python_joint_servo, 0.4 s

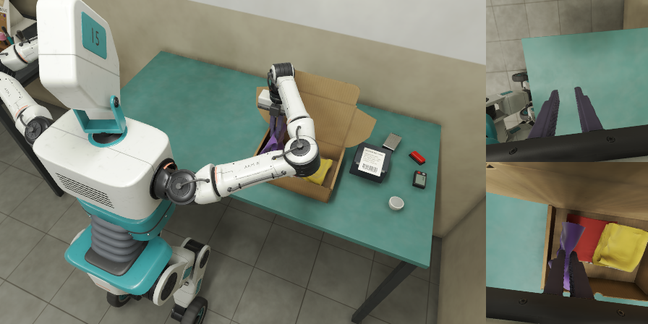R joints 122 59 -112 95 -73 95 -146, 462 -348 143, 0 0 -100, 0 -100 0, 9. L joints 123 69 -99 114 110 -105 -39, 372 327 178, 0 0 -100, 100 8 0, 30. Torso joints 257. Base. Camera -360 -579 1018, 58 25 -77, 40 -91 1
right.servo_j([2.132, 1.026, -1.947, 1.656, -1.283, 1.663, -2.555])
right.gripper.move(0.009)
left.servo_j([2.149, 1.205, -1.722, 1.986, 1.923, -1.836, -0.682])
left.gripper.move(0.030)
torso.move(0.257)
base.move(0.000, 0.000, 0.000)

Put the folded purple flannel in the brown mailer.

right.servo_j([2.119, 1.031, -1.950, 1.665, -1.292, 1.649, -2.552])
right.gripper.move(0.005)
